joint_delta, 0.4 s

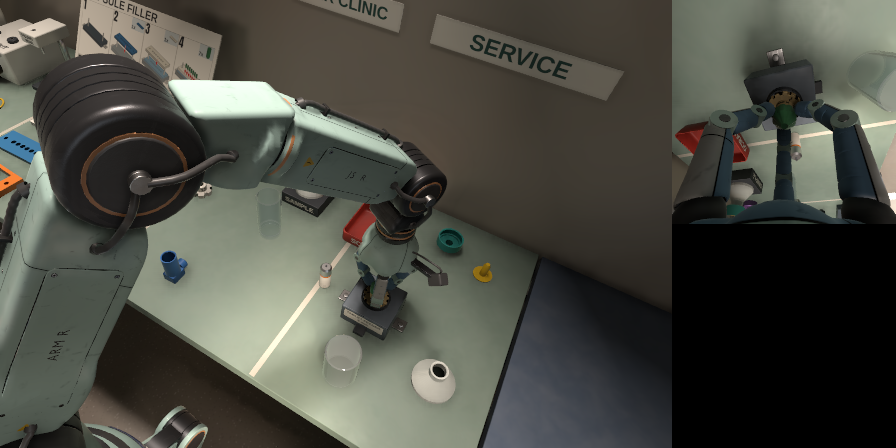R joints 21 16 97 5 57 -168, 446 -166 902, 0 0 -100, -82 58 0, 26, tips 0 -21 147, 20 11 146, -17 10 146. Torso joints 148. Base. Camera 41 -323 1526, 56 36 -75, 61 -79 8

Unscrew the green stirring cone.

R501500500499501503517t500491499i506503500m491507500 B500500500
